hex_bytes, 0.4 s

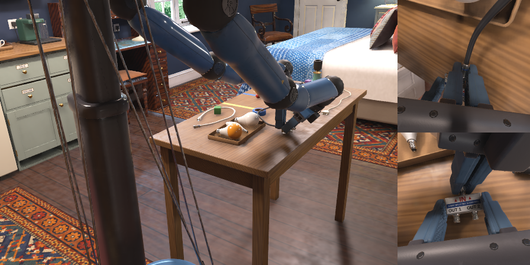R 317 526 1309, -51 76 39, 61 1 79, 54. L 287 533 1335, -12 86 -49, 54 47 70, 11. Base. Camera 559, -2 38 93, 100 5 0

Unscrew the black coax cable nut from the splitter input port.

80080080080080080087C800800800800800800FFF800800800
